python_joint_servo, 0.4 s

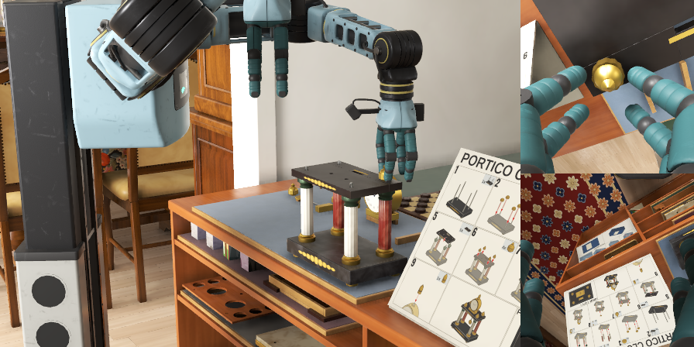R joints 129 73 -86 136 130 -109 -19, 268 -232 424, 0 0 -100, 0 100 0, 112, tips 19 -66 131, 19 66 131, -19 66 131, -19 -66 131. L joints 93 25 -99 89 -87 82 157, 494 72 209, 0 0 -100, -7 100 0, 32, tips 18 24 131, 19 -24 131, -19 -24 131, -19 24 131. Torso joints 752. Base. Camera 276 -1463 603, -2 97 -25, 100 1 -2
right.servo_j([2.253, 1.275, -1.493, 2.381, 2.265, -1.900, -0.336])
right.gripper.move(0.112)
right.move_thumb(0.019, -0.066, 0.131)
right.move_index(0.019, 0.066, 0.131)
right.move_middle(-0.019, 0.066, 0.131)
right.move_ring(-0.019, -0.066, 0.131)
left.servo_j([1.626, 0.444, -1.730, 1.552, -1.523, 1.437, 2.742])
left.gripper.move(0.032)
left.move_thumb(0.018, 0.024, 0.131)
left.move_index(0.019, -0.024, 0.131)
left.move_middle(-0.019, -0.024, 0.131)
left.move_ring(-0.019, 0.024, 0.131)
torso.move(0.752)
base.move(0.000, 0.000, 0.000)

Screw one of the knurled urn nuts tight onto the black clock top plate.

right.servo_j([2.236, 1.273, -1.474, 2.379, 2.265, -1.905, -0.333])
left.servo_j([1.630, 0.454, -1.733, 1.557, -1.519, 1.438, 2.946])
left.move_index(0.019, -0.025, 0.131)
